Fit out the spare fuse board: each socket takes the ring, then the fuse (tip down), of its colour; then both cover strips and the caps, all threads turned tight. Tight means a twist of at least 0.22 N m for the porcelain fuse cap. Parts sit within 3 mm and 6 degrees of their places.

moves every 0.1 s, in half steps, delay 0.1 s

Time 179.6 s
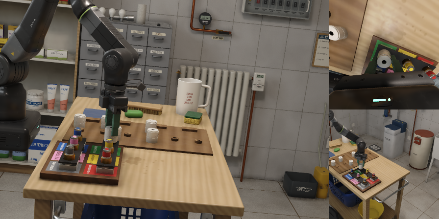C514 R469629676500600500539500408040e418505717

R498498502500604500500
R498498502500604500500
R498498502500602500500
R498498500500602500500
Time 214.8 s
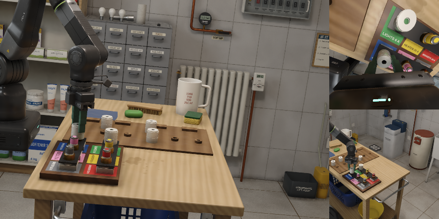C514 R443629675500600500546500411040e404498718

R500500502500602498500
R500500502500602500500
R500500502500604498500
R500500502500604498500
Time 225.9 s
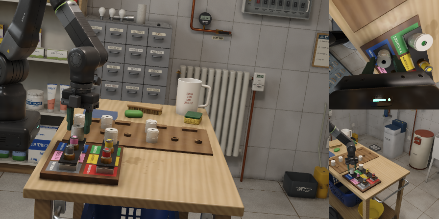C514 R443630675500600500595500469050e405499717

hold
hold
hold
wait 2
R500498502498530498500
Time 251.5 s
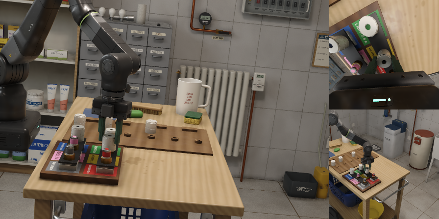C514 R470629653500600500594500466040e421510705

R498498502500598500500
R498498502500604500500
R498498502500604500500
R498498502500604500500
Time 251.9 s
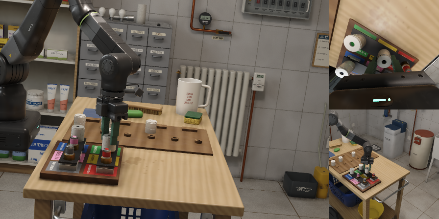C514 R469629653500600500552500415040e421510705

R498498502500604500500
R498498502500604500500
R498498502500604500500
R498498502500604500500
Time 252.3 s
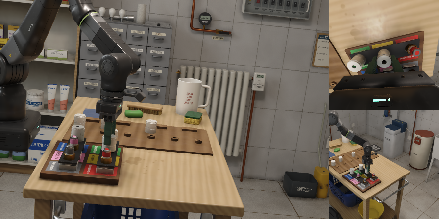C514 R469629654500600500478500402040e421510705

R498498502500602500500
R498498502500602500500
R498498502500604500500
R498498502500604500500
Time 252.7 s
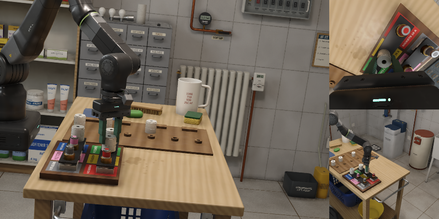C514 R470630654500600500417500444040e421510705

R498498502500604500500
R498498500500604500500
R498498500500604500500
R498498500500604500500
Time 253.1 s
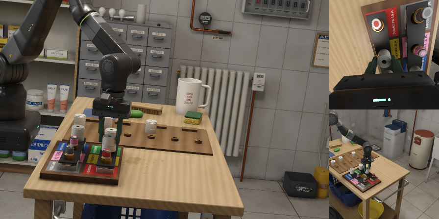C514 R470630654500600500401500517040e421510705

R496498502500604500500
R496498502500604500500
R496498502500604500500
R496498502500604500500
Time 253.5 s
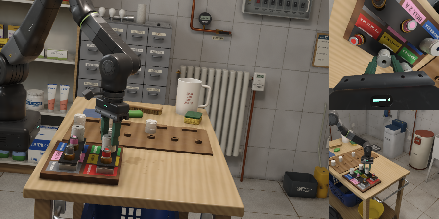C514 R470630654500600500441500581040e421510705

R496498502500600500500
R496498502500590500500
R496498502500576500510
R496496502500548500500
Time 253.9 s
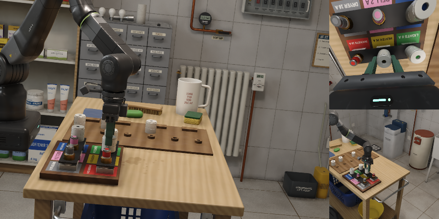C514 R470630653500600500509500600040e421511705

R496496502500514500500
R496496502500474500500
R496496502500442500500
R498500502500416500500
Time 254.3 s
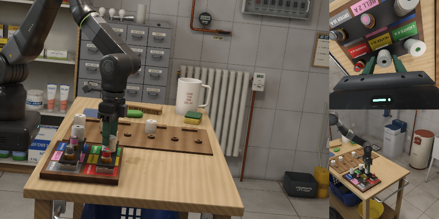C514 R469630653500600500522500598050e421510705

R500500502500402500500
R500498502500398500500
R498496504500396500500
R498498504500396500500
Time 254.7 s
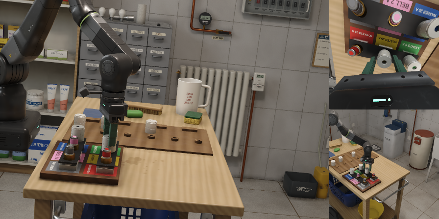C514 R470630653500600500456500590050e421511705

R498498502500396500500
R498498502500394500500
R498498502500394500500
R498498502500396500500
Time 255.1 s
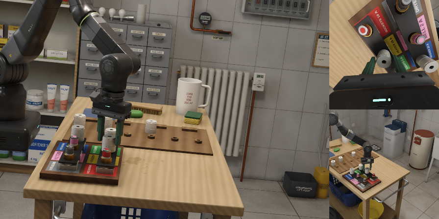C514 R469630654500600500406500534050e421510705

R498498502500396500500
R498498502500396500500
R498498502500396500500
R500498502500396500500
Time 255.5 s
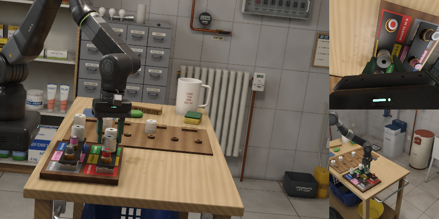C514 R469630654500600500409500459050e421510705

R500498502500396500500
R498498502500396500500
R498496502500396500500
R498496502500396500500
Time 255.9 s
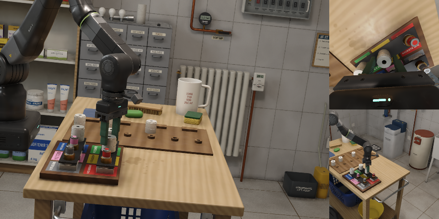C514 R470630653500600500463500407050e421511705

R498498502500394500500
R498498504500394500500
R498498504500396498500
R498498502500396498500
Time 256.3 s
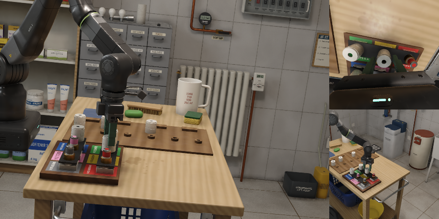C514 R470629653500600500539500408050e421511705

R498498500498398500500
R498498502498408500500
R498498504500426500480
R498498502500458500500
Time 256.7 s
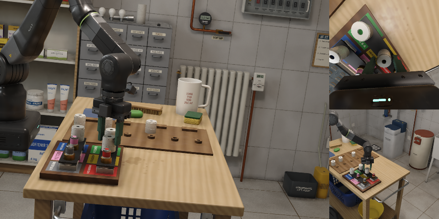C514 R470629653500600500591500458050e421510705

R498498502500488500500
R498498502
hold
hold
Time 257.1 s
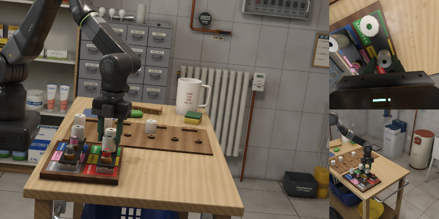C514 R470629653500600500597500474041e421510705

hold
hold
R498498502500530500500
R498498502500562500500
R498498502500584500500
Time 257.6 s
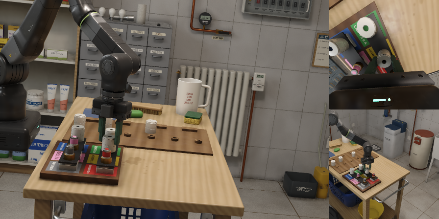C514 R470629653500600500592500460040e421510705

R498498502500596500500
R498498502500602500500
R498498502500604500500
R498498502500604500500
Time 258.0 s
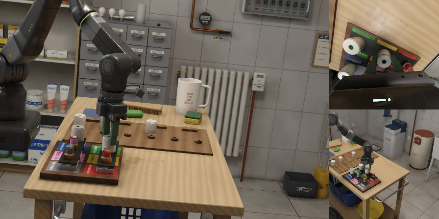C514 R470630654500600500544500410040e421511705

R498498502500604500500
R498498502500604500500
R498498502500604500500
R498498502500604500500
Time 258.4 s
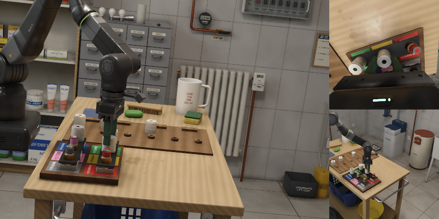C514 R470630654500600500470500405040e421511705

R498498502500604500500
R498498502500604500500
R498498502500604500500
R498498502500604500500
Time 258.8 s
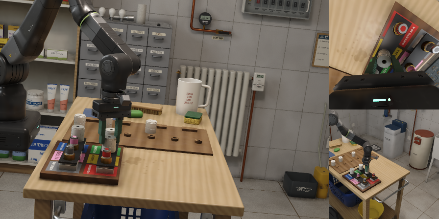C514 R470630654500600500412500452040e421511705

R498498502500604500500
R498498502500604500500
R498498502500604500500
R498498502500604500500
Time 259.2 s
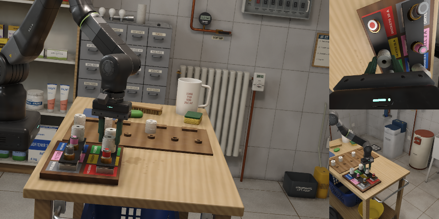C514 R470630654500600500404500527040e421511705

R498498502500604500500
R498498502500604500500
R498498502500604500500
R498498502500602500500
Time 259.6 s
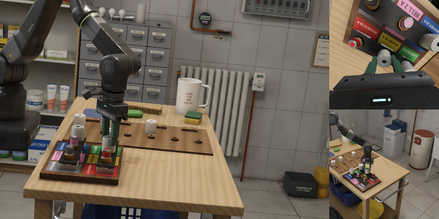C514 R470630654500600500449500586040e421511705

R498498502500600500500
R498498502500592500500
R498498502500576498510
R498498502500546498500
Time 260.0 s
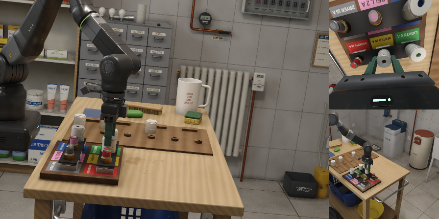C514 R470630654500600500516500599040e421511705

R498498502500514500500
R498498502500476500500
R498498502500442500500
R498498502500416500500
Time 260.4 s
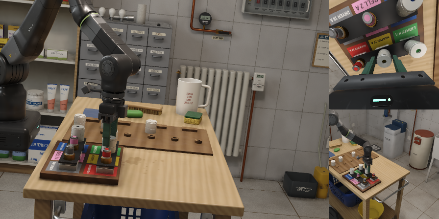C514 R470630653500600500516500599050e421511705

R498498502500402500500
R498498504500398500500
R498498504500396500500
R498498502500396500500
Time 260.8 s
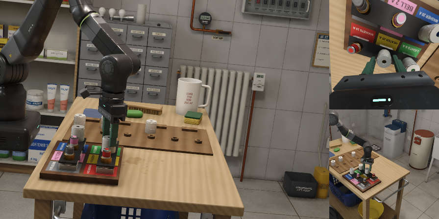C514 R470630654500600500448500585050e421511704

R498498502500396500500
R498498502500396500500
R498498502500396500500
R498498502500396498500
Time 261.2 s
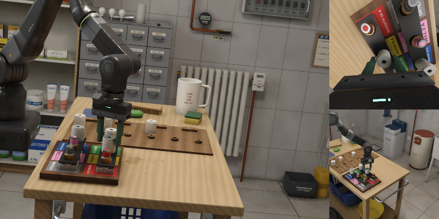C514 R469630654500600500403500525050e421511704

R498498502500394498500
R498498502500394500500
R498498502498396500500
R500498502498396500500
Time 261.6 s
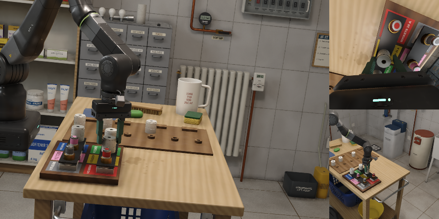C514 R469630653500600500413500450050e421511704

R498496502500396500500
R498498502500396500500
R498498502500396500500
R498498504500396500500
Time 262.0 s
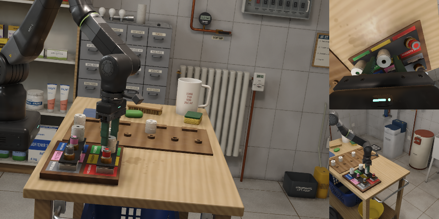C514 R469630653500600500472500404050e421511704

R498498502500396500500
R498498502498396500500
R498498502498396500500
R500498502500396500500
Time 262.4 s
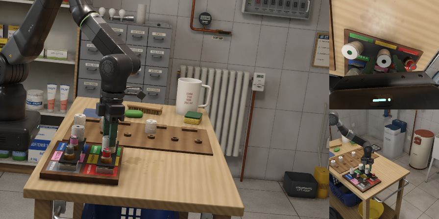C514 R469630653500600500547500412050e421511704

R498498502500398500500
R498498502500408500500
R498498502500424498480
R500498502500458498500
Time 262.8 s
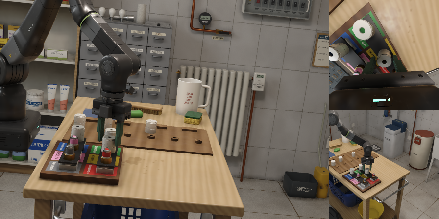C514 R469630654500600500593500463050e421511705

R498498502
hold
hold
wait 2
R498498502500532500500
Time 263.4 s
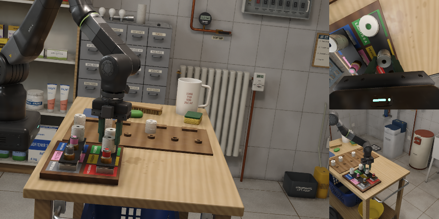C514 R470630653500600500597500474041e421511704

R498498502500564500500
R498498502500586500500
R498498502500596500500
R498498502500602500500
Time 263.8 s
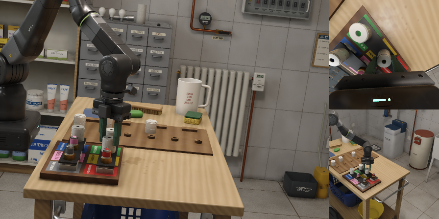C514 R470630653501600500579500439041e421511704

R498498502500604500500
R498498502500606500500
R498498502500606500500
R498498502502604500500
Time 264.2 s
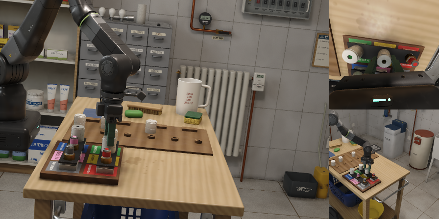C514 R470630653501600500515500401041e421511705

R498498502502604500500
R498498502502604500500
R498498502502604500500
R498498502502604500500
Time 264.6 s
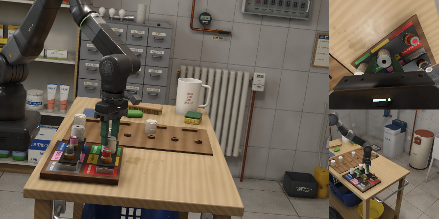C514 R470630654500600500442500418041e421511705

R498498502500606500500
R498498502500606498500
R498498502500604498500
R498498502500604498500
